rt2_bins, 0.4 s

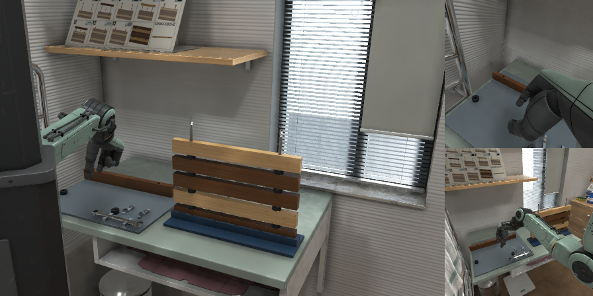R 519 -217 867, 22 30 -93, 80 -60 -1, 19, tips 20 29 148, 20 83 150, 8 52 89, -13 48 80. Base. Camera -745 -152 1342, 89 -33 -31, -34 -94 1

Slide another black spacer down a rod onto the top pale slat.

0 185 167 96 127 129 127 212 128 128 128 128 128 128 128 128 128 128 128 128 128 128 128
